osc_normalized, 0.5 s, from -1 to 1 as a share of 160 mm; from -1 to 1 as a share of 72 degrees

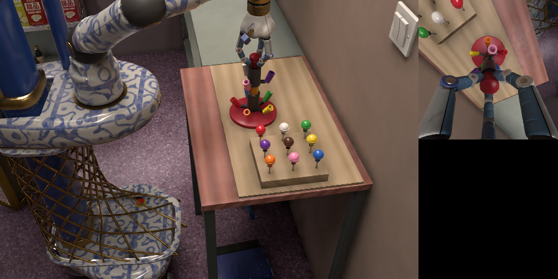R 519 -3 208, -1 0 -100, -56 83 1, 21, tips 0 -18 144, 18 9 146, -15 10 145. Base. Camera 391 -1074 916, -1 73 -69, 100 -2 -4

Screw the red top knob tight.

[-0.003, -0.005, 0.005, -0.012, 0.003, -0.778, 0.91, 0.000, 0.000, 0.000, -0.011, 0.006, 0.002, -0.008, -0.005, 0.004, 0.000, 0.000, 0.000]
